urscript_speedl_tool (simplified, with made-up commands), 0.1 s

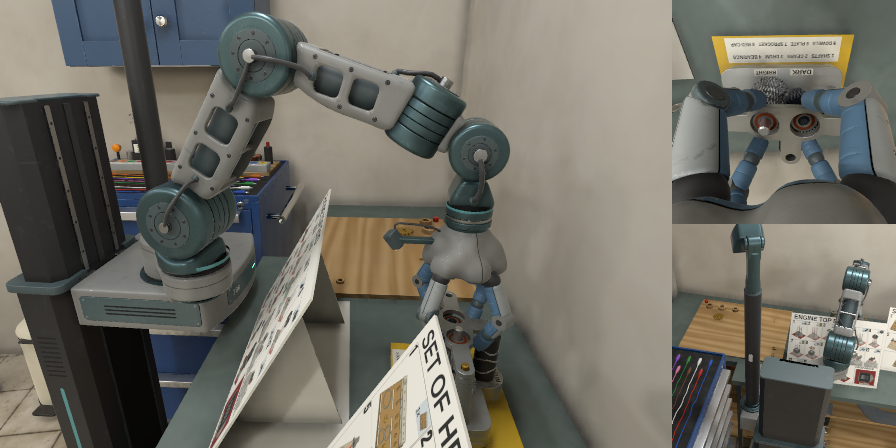R 175 354 506, 1 100 1, 79 -1 62, 61, tips 0 -39 156, 39 0 156, 0 41 157, -41 0 157. Base. Camera 1292, 0 36 93, 100 0 0

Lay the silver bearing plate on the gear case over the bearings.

speedl(in_tool([0.000, 0.000, -0.053, 0.00, 0.00, 0.00]), a=5)
rq_move(181)
set_thumb([0.000, 0.000, 0.000])
set_index([0.000, 0.000, 0.000])
set_middle([0.000, 0.000, 0.000])
set_ring([0.000, 0.000, 0.000])
set_base([0.000, 0.000, 0.00])
